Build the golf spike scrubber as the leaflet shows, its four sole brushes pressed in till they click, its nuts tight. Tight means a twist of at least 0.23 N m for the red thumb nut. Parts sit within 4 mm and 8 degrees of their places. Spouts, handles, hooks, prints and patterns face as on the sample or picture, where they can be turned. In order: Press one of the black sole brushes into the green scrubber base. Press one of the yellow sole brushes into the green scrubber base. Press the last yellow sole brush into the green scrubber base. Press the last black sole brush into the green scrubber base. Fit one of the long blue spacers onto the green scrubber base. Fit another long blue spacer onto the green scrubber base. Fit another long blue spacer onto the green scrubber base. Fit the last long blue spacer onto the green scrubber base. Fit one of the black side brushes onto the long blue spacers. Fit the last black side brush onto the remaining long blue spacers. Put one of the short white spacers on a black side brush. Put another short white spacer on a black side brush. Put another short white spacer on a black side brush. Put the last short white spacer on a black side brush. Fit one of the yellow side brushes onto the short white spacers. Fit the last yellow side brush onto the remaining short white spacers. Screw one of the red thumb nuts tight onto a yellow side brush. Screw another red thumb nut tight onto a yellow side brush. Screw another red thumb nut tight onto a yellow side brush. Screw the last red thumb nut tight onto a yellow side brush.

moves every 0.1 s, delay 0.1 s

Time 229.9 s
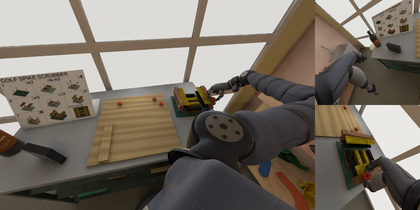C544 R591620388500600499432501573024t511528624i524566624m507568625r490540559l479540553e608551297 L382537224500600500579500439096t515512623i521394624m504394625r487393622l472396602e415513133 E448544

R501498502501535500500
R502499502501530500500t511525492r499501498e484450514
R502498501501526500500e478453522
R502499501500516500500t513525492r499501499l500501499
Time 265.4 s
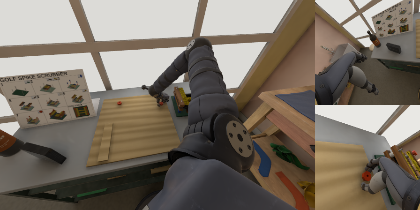C544 R504645404500600500557500582041t514519624i524575625m507575625r490540566l479539559e536535359 L382536224500600500579500439096t515512623i521394624m504394625r487393622l472396602e415513133 E448544

Rt501508500i500497500m500497500r500500498l500500499
Rt501504500i500496500m500496500r500499500l500500501
Rt500503500i500496500m500496500r500500501l500500501
Rt500502500i500496500m500496500r500500501
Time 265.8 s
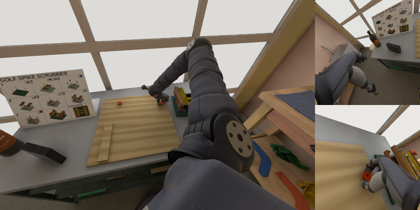C544 R504645403500600500557500582033t515524624i524572625m507571625r490540566l479539559e536535359 L382536224500600500579500439096t515512623i521394624m504394625r487393622l472396602e415513133 E448544

Ri500496500m500496500
Rt500503500i500496500m500496500
Rt500498500i500496500m500501500
Rt500499500i500501500m499500500
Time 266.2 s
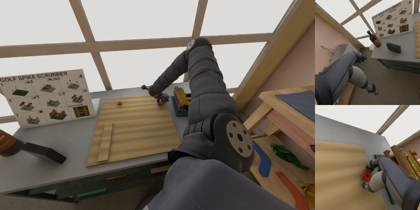C544 R504645403500600500557500582028t515524624i524568625m507568625r490540566l479539560e536535359 L382536224500600500579500439096t515512623i521394624m504394625r487393622l472396602e415513133 E448544

Rt500506499i499499500m500497499r500500499l500500499
Rt501512498i499496499m500494499r500500497l500500497
Rt501507499i500497499m500497499l501500497
R501495500t500507499i500496499m500496499r500500497
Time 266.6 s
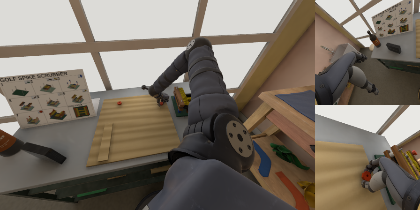C544 R504645403500600500557500582026t515526624i523567625m506567625r490540564l478539558e536535359 L382536224500600500579500439096t515512623i521394624m504394625r487393622l472396602e415513133 E448544

R501486499t500508498r500500497l501501498
R505474497500503500500t500509498i499495499m500495498r500500497l501500498
R511463493500509500500t501511498i499494499m500494498r500500497l500500498e521480491
R518458489499514500500r500500497l500500498e526478488
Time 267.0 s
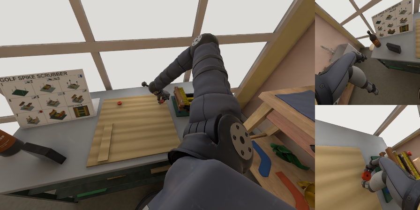C544 R506637402500600500560500580026t515526624i524567625m506567625r490540561l479540555e540532357 L382536224500600500579500439096t515512623i521394624m504394625r487393622l472396602e415513133 E448544

R524459486499518500500t501513497i499493498m499493498l500500498
R528462483500521499500t501515496m499493498r500501497l500501498
R531464482500523499500i499493498l500501498
R533468481499525500500e524486484
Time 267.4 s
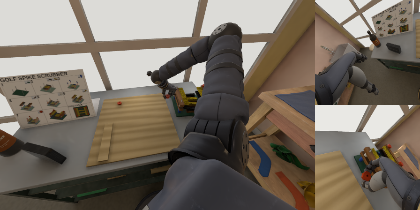C544 R516620396500600501580500561025t515526624i523567625m506566625r490540558l479540553e552524352 L382536224500600500579500439096t515512623i521394624m504394625r487393622l472396602e415513133 E448544

R534474479499526500500r500501499l500501499e520486484
R535480479500527499500e517489486
R535487479500527499500e515490487
R529497484500522499500i499492498r499502499
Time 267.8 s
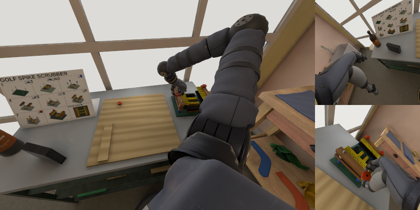C544 R531609387499600500597501526024t515527624i524567625m506565625r490541556l478542551e563519345 L382536224500600500579500439096t515512623i521394624m504394625r487393622l472396602e415513133 E448544

R517510491499513499500
R507515497499505499500
R502510500
hold
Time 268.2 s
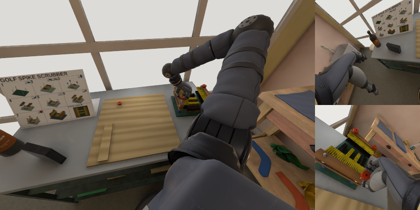C544 R537613384500600500600500510023t514527624i524567625m506564624r490543556l478542551e565519343 L382536224500600500579500439096t515512623i521394624m504394625r487393622l472396602e415513133 E448544

hold
R500499499
hold
hold
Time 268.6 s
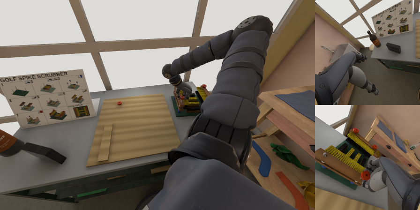C544 R537613384500600500600500510023t514527624i524567625m506564624r490543556l478542551e565520344 L382536224500600500579500439096t515512623i521394624m504394625r487393622l472396602e415513133 E448544

R500500499
R499500497
R499502497
R500504499
